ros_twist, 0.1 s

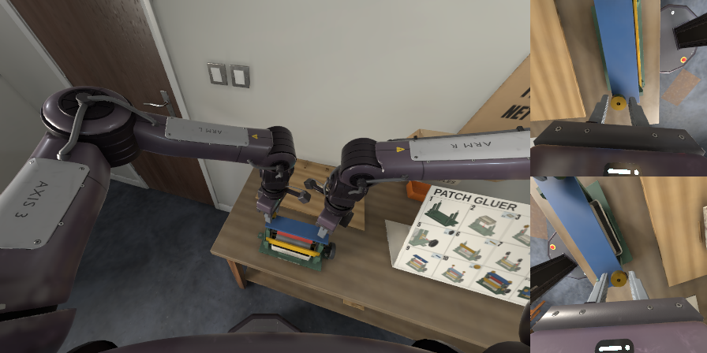R 396 -189 943, 0 0 -100, 78 -62 0, 36. L 448 -26 944, 1 0 -100, -86 52 0, 36. Base. Camera 136 -2 1452, 69 0 -73, 0 -100 0

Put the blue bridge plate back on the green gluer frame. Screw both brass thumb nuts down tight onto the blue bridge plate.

right_twist: {linear: {x: -0.004, y: 0.001, z: 0.002}, angular: {x: 0.01, y: 0.00, z: 2.22}}
right_gripper: {position: 0.036}
left_twist: {linear: {x: 0.000, y: 0.000, z: 0.000}, angular: {x: -0.04, y: -0.01, z: 2.26}}
left_gripper: {position: 0.036}
cmd_vel: {linear: {x: 0.000, y: 0.000}, angular: {z: 0.00}}
